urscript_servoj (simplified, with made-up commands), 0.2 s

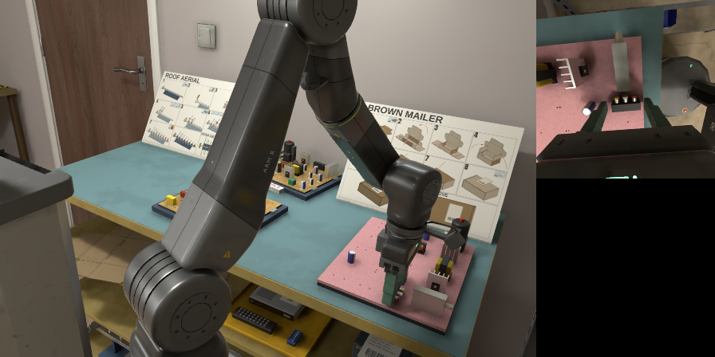R joints 21 35 100 0 45 69, 431 -213 37, 0 0 -100, -100 -1 0, 65. Torso joints 391. Base. Camera -286 -362 568, 77 49 -41, 54 -84 3
servoj([0.3665, 0.6090, 1.7533, -0.0021, 0.7820, 1.2002])
rq_move(104)
set_torso([0.391])
set_base([0.000, 0.000, 0.0000])

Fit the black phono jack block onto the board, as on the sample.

servoj([0.3678, 0.6182, 1.7565, -0.0022, 0.7689, 1.1991])
